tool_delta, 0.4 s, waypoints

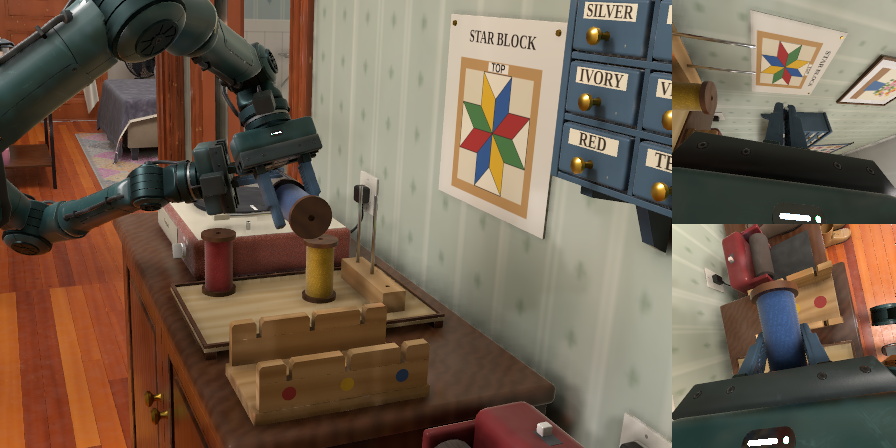R -40 284 1001, 35 85 -40, -91 20 -37, 44. L -87 275 1225, 98 -20 -6, -20 -98 -7, 5. Base. Camera 500, 1 28 96, 100 -4 0

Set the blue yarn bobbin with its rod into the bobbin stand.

R500500500500500500490 L494511458500500500496 B500500500
